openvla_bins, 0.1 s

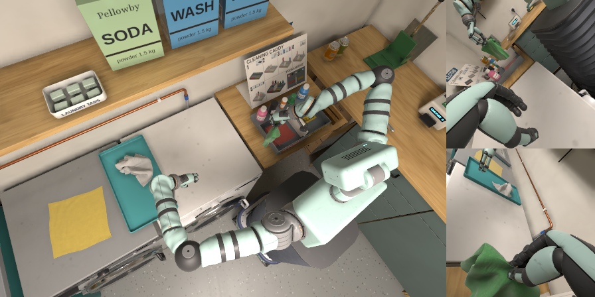R 240 -109 1121, -6 38 92, -98 -21 3, 0, tips 12 30 105, 18 41 105, 4 41 106. L -148 158 1096, 3 34 94, -83 54 -17, 30, tips 13 -18 104, 18 -60 105, 3 -61 105. Base. Camera 1234, 4 -39 -92

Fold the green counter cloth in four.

114 137 128 129 124 118 1 128 128 128 128 128 128 128 128 128 128 128 128 128 128 128 96 128 128 128 128 128 128 128 128 128 128 128 128
